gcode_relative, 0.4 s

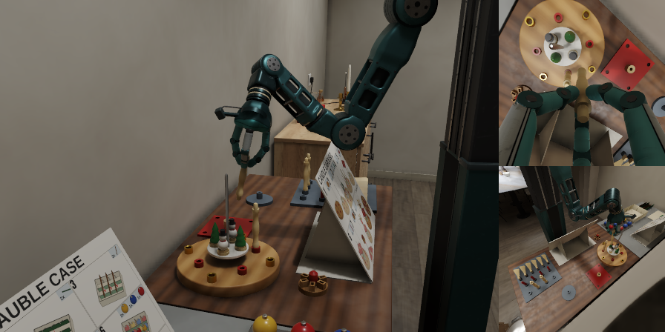R 477 103 282, 20 -1 -98, -6 -100 0, 10, tips 0 -13 151, 12 7 151, -11 7 151. Base. Camera 341 1203 612, 11 -95 -29, -99 -11 -1

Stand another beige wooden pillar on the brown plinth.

G91 G1 X2.8 Y88.5 Z-17.6 A2.0 B4.7 C10.0 S0.0
